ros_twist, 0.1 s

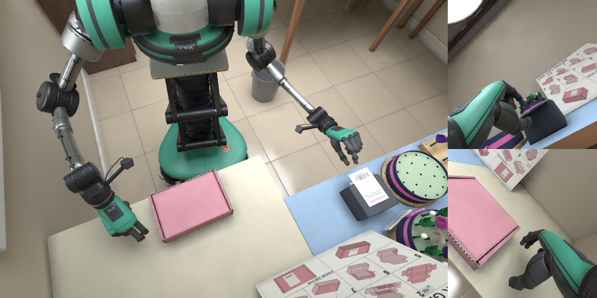R 551 -227 842, 0 1 -100, 88 48 0, 73, tips 15 3 125, 24 90 125, 6 90 126, -10 40 66, -21 39 59. L 468 496 838, 93 20 -30, -29 -6 -95, 18, tips 15 -24 125, 15 -69 125, 6 -44 74, -10 -40 66, -21 -39 59. Base. Camera 715 7 1605, -43 8 -90, 17 99 1

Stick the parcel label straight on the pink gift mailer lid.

right_twist: {linear: {x: 0.000, y: 0.000, z: 0.000}, angular: {x: 0.00, y: 0.00, z: 0.00}}
right_gripper: {position: 0.072}
right_thumb: {thumb_x: 0.000, thumb_y: 0.000, thumb_z: 0.000}
right_index: {index_x: 0.000, index_y: 0.000, index_z: 0.000}
right_middle: {middle_x: 0.000, middle_y: 0.000, middle_z: 0.000}
right_ring: {ring_x: 0.000, ring_y: 0.000, ring_z: 0.000}
right_little: {little_x: 0.000, little_y: 0.000, little_z: 0.000}
left_twist: {linear: {x: 0.075, y: 0.019, z: -0.007}, angular: {x: 0.00, y: 0.00, z: 0.00}}
left_gripper: {position: 0.018}
left_thumb: {thumb_x: 0.000, thumb_y: 0.000, thumb_z: 0.000}
left_index: {index_x: 0.000, index_y: 0.000, index_z: 0.000}
left_middle: {middle_x: 0.000, middle_y: 0.000, middle_z: 0.000}
left_ring: {ring_x: 0.000, ring_y: 0.000, ring_z: 0.000}
left_little: {little_x: 0.000, little_y: 0.000, little_z: 0.000}
cmd_vel: {linear: {x: 0.000, y: 0.000}, angular: {z: 0.00}}
